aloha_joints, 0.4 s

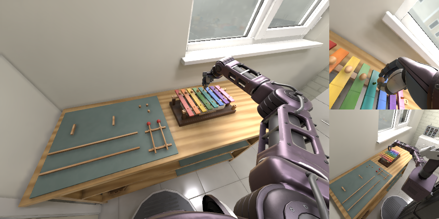R joints 83 55 -81 65 70 -57 25, 629 -394 152, 0 0 -100, 98 -20 0, 10, tips 12 28 104, 20 50 105, 6 50 105, -8 35 48, -18 34 44. Torso joints 612. Base. Head -13 47. Camera 129 -21 552, 66 -15 -73, -22 -97 0
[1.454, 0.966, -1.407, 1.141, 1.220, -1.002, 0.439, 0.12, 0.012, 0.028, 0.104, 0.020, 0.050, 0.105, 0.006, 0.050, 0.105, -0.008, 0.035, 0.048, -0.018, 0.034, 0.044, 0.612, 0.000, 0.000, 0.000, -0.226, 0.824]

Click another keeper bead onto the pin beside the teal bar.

[1.435, 0.967, -1.410, 1.147, 1.210, -0.984, 0.452, 0.00, 0.013, 0.034, 0.102, 0.019, 0.048, 0.104, 0.005, 0.047, 0.103, -0.008, 0.035, 0.048, -0.018, 0.035, 0.044, 0.612, 0.000, 0.000, 0.000, -0.225, 0.824]
